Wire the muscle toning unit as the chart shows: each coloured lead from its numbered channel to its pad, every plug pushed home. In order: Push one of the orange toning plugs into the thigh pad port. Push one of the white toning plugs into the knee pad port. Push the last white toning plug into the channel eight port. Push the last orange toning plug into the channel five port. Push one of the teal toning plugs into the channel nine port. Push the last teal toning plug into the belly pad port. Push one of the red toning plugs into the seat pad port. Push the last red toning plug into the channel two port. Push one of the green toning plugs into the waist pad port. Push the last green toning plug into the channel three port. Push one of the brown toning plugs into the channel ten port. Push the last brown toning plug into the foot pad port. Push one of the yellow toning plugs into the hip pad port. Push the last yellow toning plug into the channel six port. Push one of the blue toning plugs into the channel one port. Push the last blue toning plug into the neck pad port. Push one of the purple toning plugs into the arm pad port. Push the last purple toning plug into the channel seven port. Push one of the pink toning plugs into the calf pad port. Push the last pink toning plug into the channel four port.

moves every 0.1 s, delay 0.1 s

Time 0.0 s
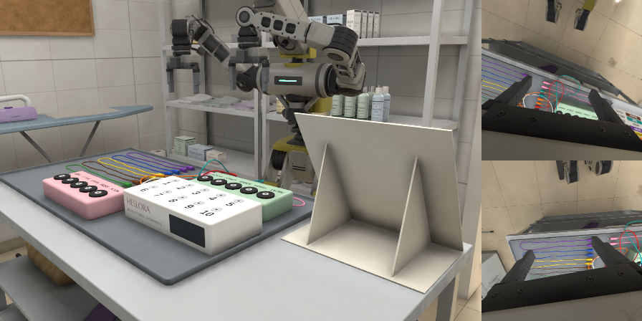C515 R450535624500600500581500442110e455475696 L507530582500600500581500441110e573495562

hold
L500500500500499500500
L500499497500497501500
L501498494500493502500
L502498490499488503500
L503497486499483504500
L504495481500478505500
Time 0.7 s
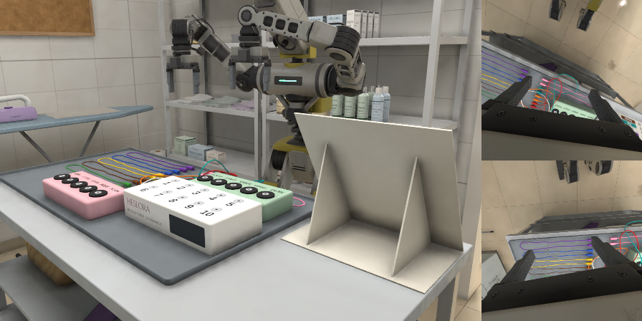C515 R450535624500600500581500442110e455475696 L507529580498600499586502450110e575495561

L505494478500473507500
L507494475500469508500
L509493472501466509500
L510491469502463510500
L512491468502460511500
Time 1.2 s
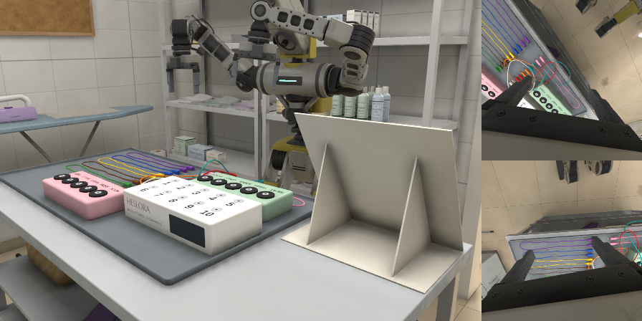C515 R450535624500600500581500442110e455475696 L511526567486599495599514499110e586495558

L514491467503459512500
L516490466505458513500
L518490466506457514500
L520491466507457515500
L521491467508458516500
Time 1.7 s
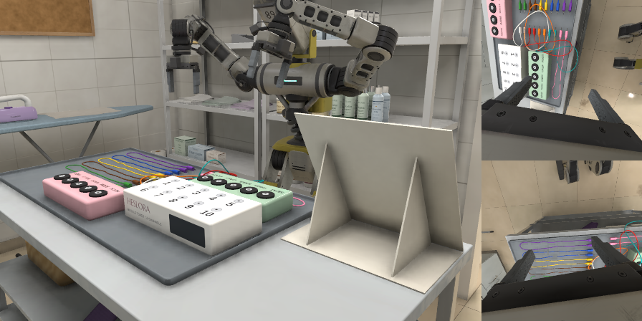C515 R450535624500600500581500442110e455475696 L519521550471595485567531567110e602496556

L522491469509459516500
L523491470509461516500
L523492473509463516500
L523493475509466516500
L521494478508470515500
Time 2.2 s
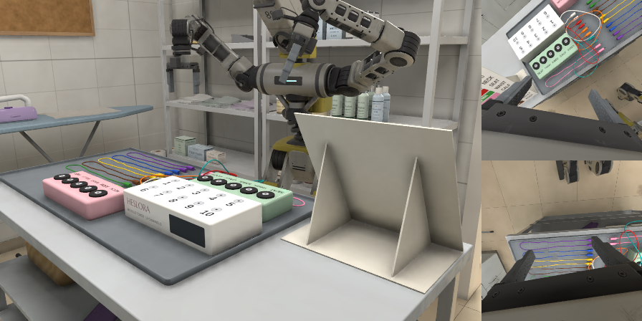C515 R450535624500600500581500442110e455475696 L531516534459587473494527596110e618500557

L519495481508473513500
L517496484508477512500
L515497487506481511500
L512498490505485509500
L509498493504489506500
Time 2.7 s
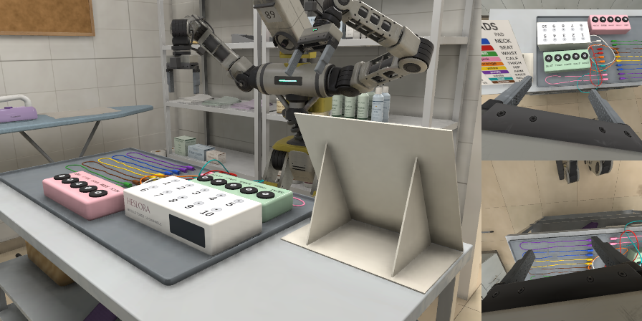C515 R450535624500600500581500442110e455475696 L541514524453580464446507584110e628505559

L506499495502493503500
hold
hold
L500500500500500500500
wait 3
R497499502500502500500
R493497505499506501500
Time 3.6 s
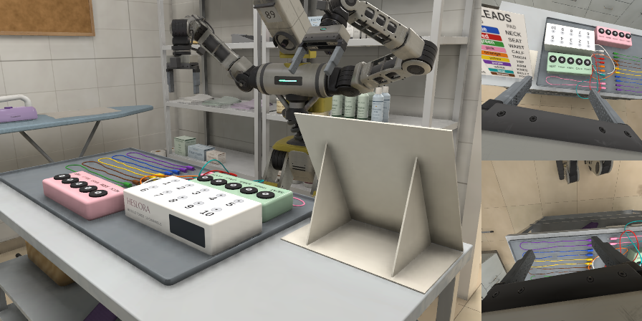C515 R450535624500600500581500442110e455475696 L544513522453579461437500577110e631506560

R490496508498510502500
R487495511497513503500
R483494514497517503500
R480493517496520502500
R478492520495523502500
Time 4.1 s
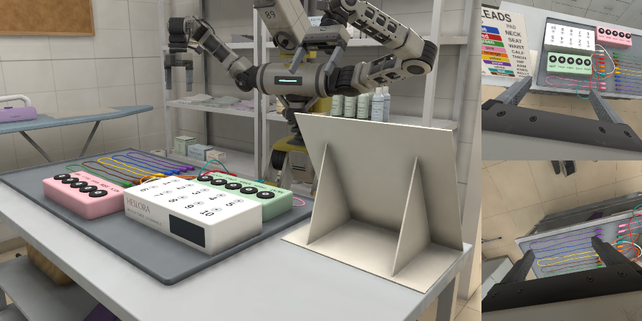C515 R445533628497600497571500429110e456476702 L544513522452579461437500577110e631506560

R476493523494526503500
R476494526494529502500
R476496528493531501500
R476498529492532500500e501518530
R477501528491534499500e500522530
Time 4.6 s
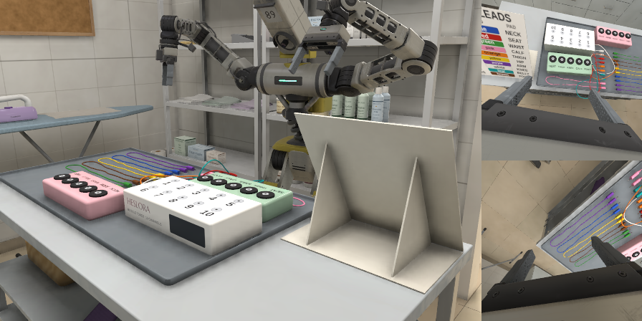C515 R431529641489599488525491404110e457480716 L544513522452579461437500577110e631506560

R479504527490535497500e500524528
R481507525489535496500e500527526
R483511522489535495500e498530523
R485514517489535493500e496532519
R487517511489535492500e495533515
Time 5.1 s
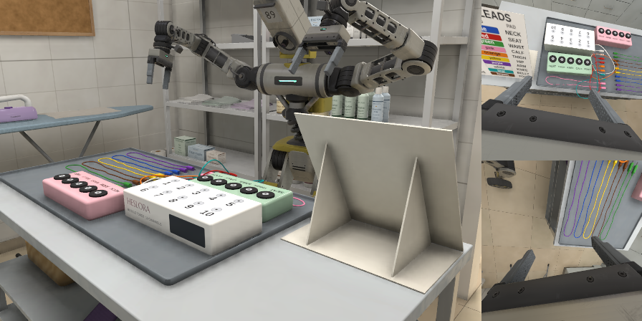C515 R420532655485596478462474411110e457495731 L544513522452579461437500577110e631506560

R490518505489534491500e493534510
R492518499489532490500e491535505
R495518492490530490500e489533499
R497517485490529490500e488532495
R499514479490527490500e486529490
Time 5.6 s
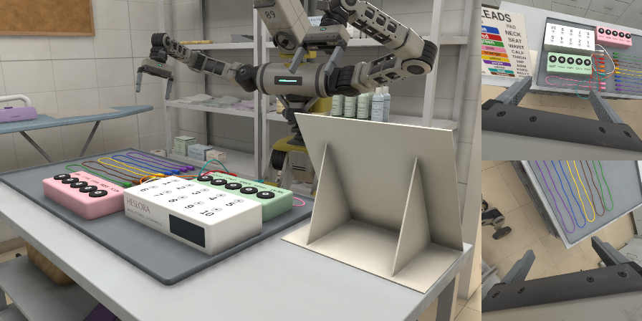C515 R415541656485593467415471456110e452513735 L544513522453579461437500577110e631506560

R501510475491525491500e484525485
R503507471492523491500
R505504467492522492500e485519479
R506500466492520493500e485513477 L500500500e501499501
R507496466493519495500e487508476 Le501497502
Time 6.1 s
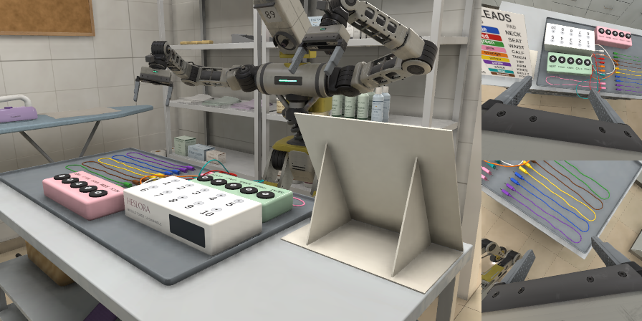C515 R416546642484590459401484502110e445526727 L544513522453579461437500577110e631506560

R508491465493518496500e486505474
R510489466493517497500e488500474 Le501498501
R510489469493515498500e490497477
R510487471493513499500e491495478
R509486474494512499500e493492479 Le501499501
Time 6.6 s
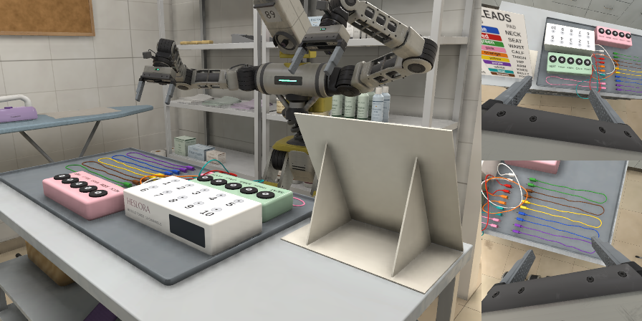C515 R421542625477586454406493534110e439528714 L544513522453579461437500577110e631504560

R509486477494511499500e494490480 Le499503499
R508486480495510500500e496490484
R508487483495509501500e497490486
R507489487496507501500e498491488
R505491490496505501500
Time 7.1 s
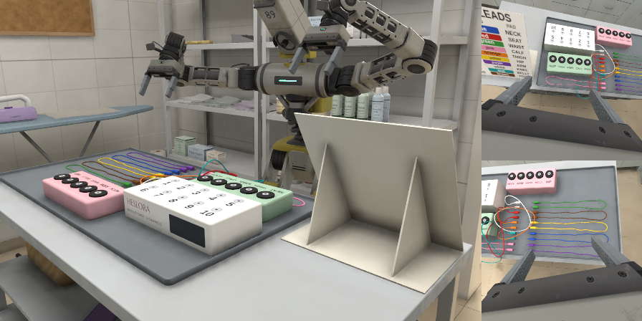C515 R425535613468581451415498552110e436523704 L544513522453579461437500577110e631505560

R504493492497504501500
R503495494498503500500
R502497496499502500500
R500498499
hold
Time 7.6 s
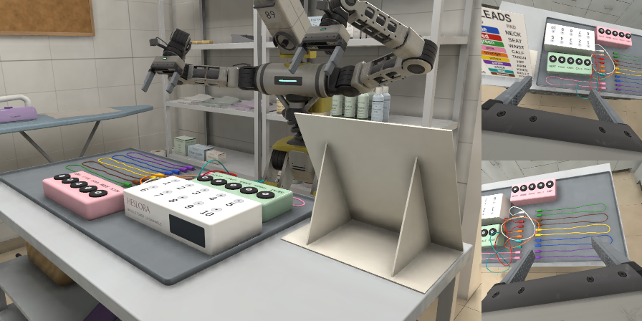C515 R428531609464579450419500558110e435521699 L544513522453579461437500577110e631505560

hold
hold
B500500504
B500500514
B500500529
R501500499 B500500544
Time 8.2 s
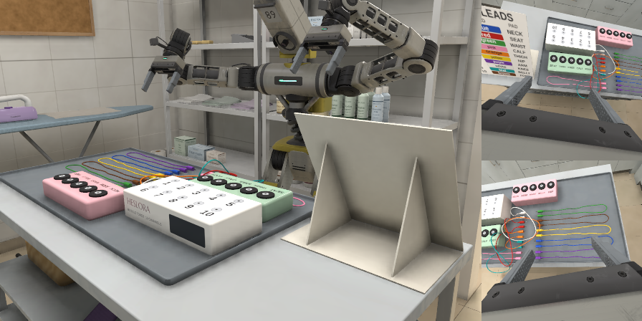C515 R428531607465579450418500557110e435521697 L546513522453579460435500576110e633505561

R501500498 L501500500 B500500555
L502500500 B500500564
B500500571
R501500500 B500500575
R501500500500499500500 B500500574
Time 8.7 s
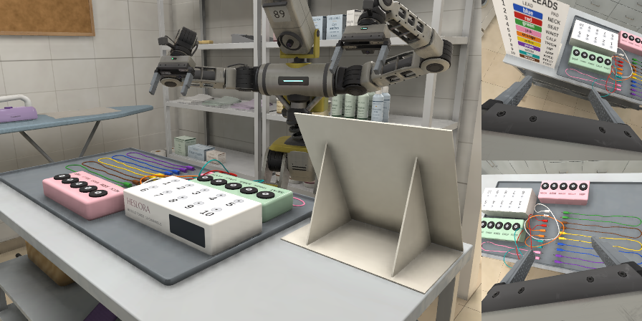C515 R444531580476579443408500539110e431521670 L577513522462579451421500561110e653505578

L500500500 B500500571
B500500565
B500500557
B500500545
R499500501 L499500500 B500500532
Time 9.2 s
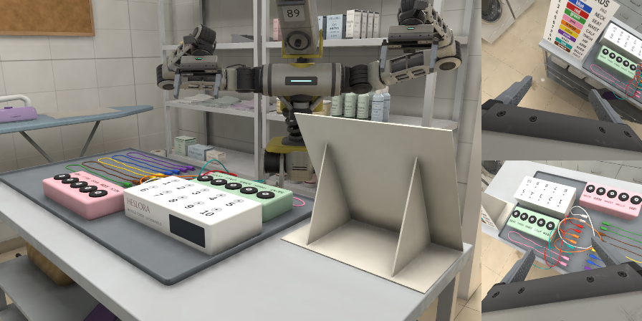C515 R469531554491579439401500514110e435521638 L612513530476579444408500540110e672505604

B500500517
L498500499 B503500505
R498500500500501500500 L498500499 B513500500
B526500499
B540500499
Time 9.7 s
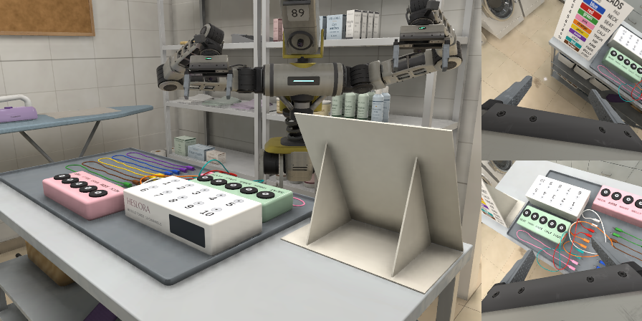C515 R476531547495579439400500508110e436521628 L620513532479579442406500534110e675505609

B550500499
R500501499 B558500499
B562500499
B563500499
B560500499
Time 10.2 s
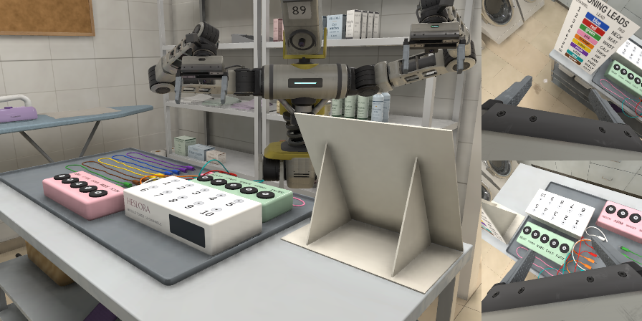C515 R473531520494579439400500509110e434521602 L617513505479579442406500534110e673505582

B554500499
B545500500
B534500500
B520500500
B507500498
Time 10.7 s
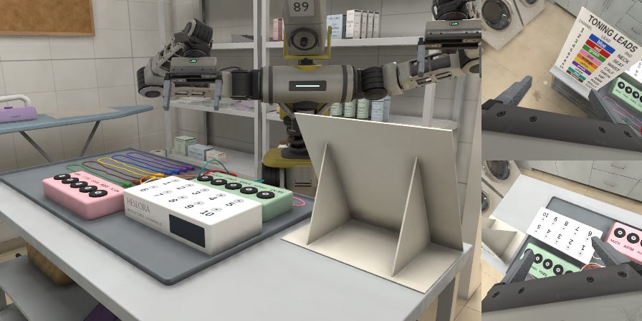C515 R470532493494579439400500509110e431521576 L614514478479579443406500535110e670505555

B500500490
B499500477
R499500500 B500500462
R498501500 L498500499 B501500449
L498500500 B501500438
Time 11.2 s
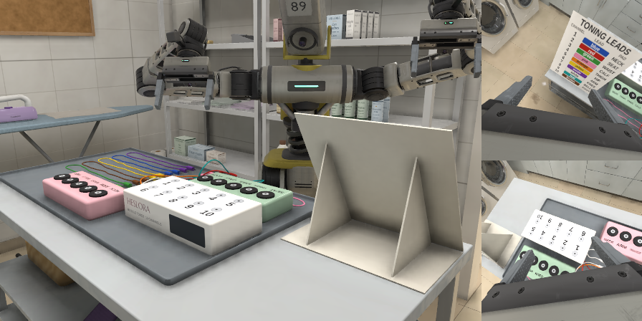C515 R463531498490579439401500516110e429521582 L606513473475579444409500540110e666505546

R499500501 B500500431
B500500426
B500500425
L499500500 B500500427
R500500500 B500500432
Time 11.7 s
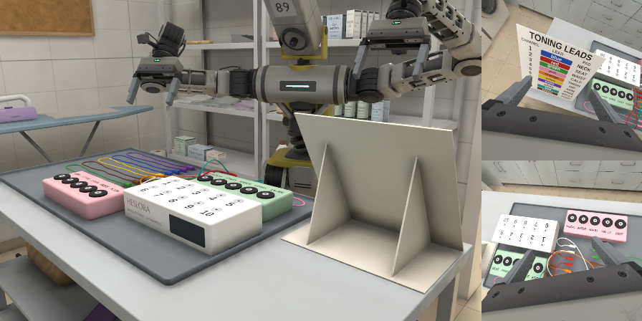C515 R440531522477579443407500537110e426521615 L573513465463579451420500560110e647505520

B500500440
L501500500 B500500451
R501500499 L502500499 B500500464
B500500478
hold
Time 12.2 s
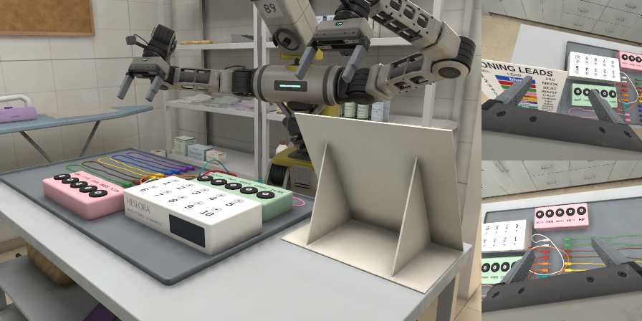C515 R423531551464579450418500558110e430521642 L539513465453579461436500577110e626505504

R501500499 L502500500
hold
R500500499
hold
hold
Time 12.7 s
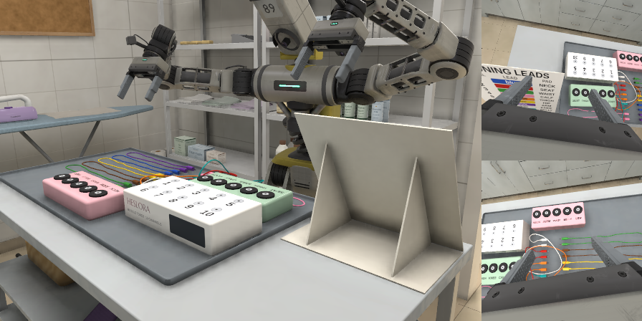C515 R422531553464579450419500559110e430521643 L538513465452579461437500578110e625505503

hold
R506505497503493498460
R512511493506486496460
R517517489509479495460
R521520488512475494460
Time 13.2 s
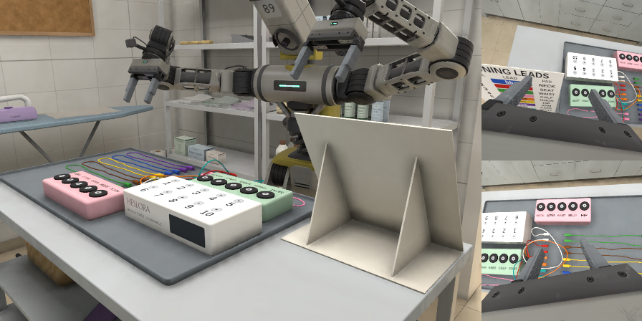C515 R425534551473583451412500548058e430521642 L538513465452579461437500578110e625505503

R523522487513473495462
R523522487514473496500
R522522487514473498500
R521522487514473499500
R521523488514473501500
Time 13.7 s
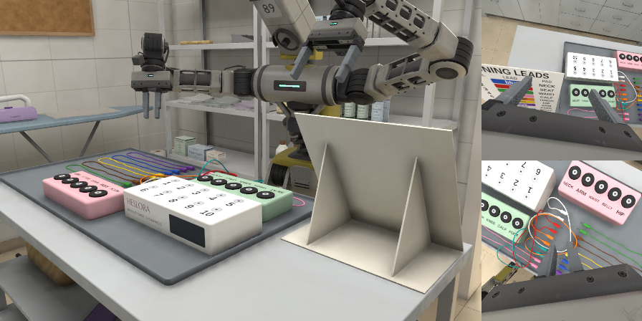C515 R437546544500594467400500500020e430523629 L538513465452579461437500578110e625505503

R521524488514472502500
R520525489514472504500
R518525490513473505500
R516525491512473506500
R514525492511474507500e509499472
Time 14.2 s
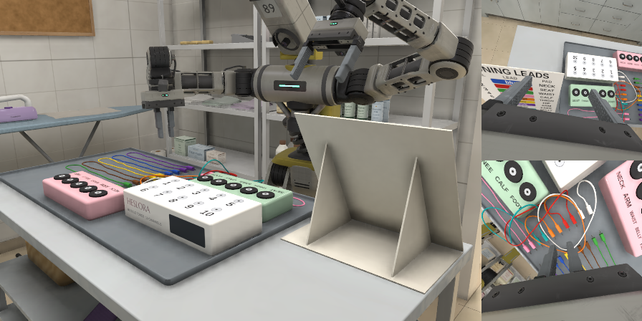C515 R448559538503600494413500451020e432524612 L538513465452579461437500578110e625505503

R509522494509479506500e507496481
R504515497505486505500e504493490
R501508499502493503500e502496495
Re501498498
hold
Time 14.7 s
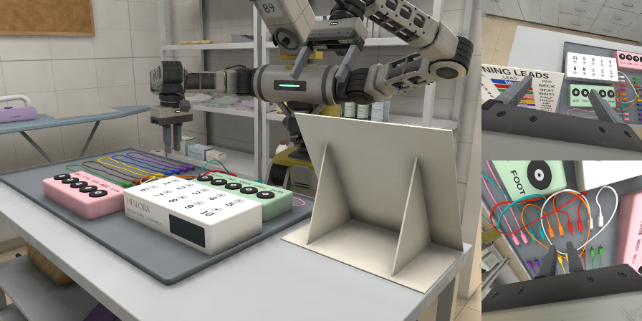C515 R451567536495600505430500429020e436523603 L538513466452579461437500578110e625505503

hold
hold
hold
R500514500506500505500
R501528500511500510500e509499480
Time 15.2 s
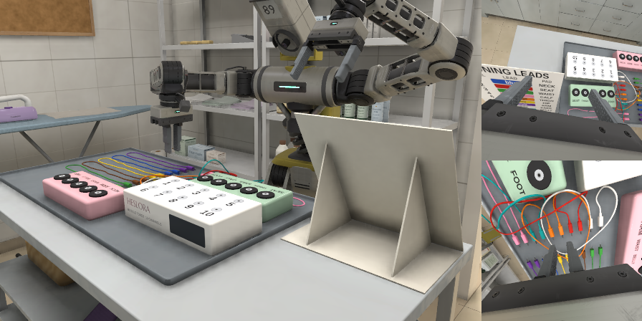C515 R451568536494600505430500429020e436523603 L538513465452579461437500578110e625506503

R502534500514499513500e513498474
R500532500513500514500e516496471
R500533500514500514500e519500470
R500531500512500513500e519505472
R501527500508499508500e513510482
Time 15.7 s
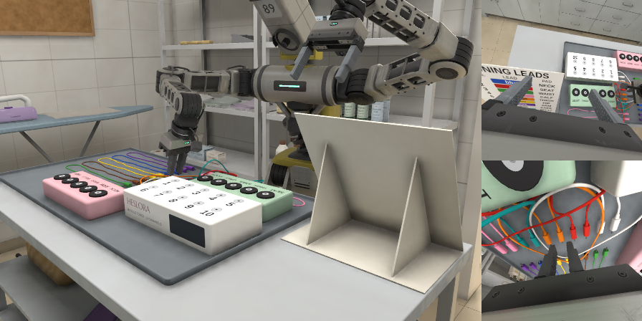C515 R451585536471591529430500429020e443522589 L538514465452579461437500578110e625505503

R500521500e505512493
R500513500500500500500e500509499
R500507500e499504500
hold
R500501500500500500480
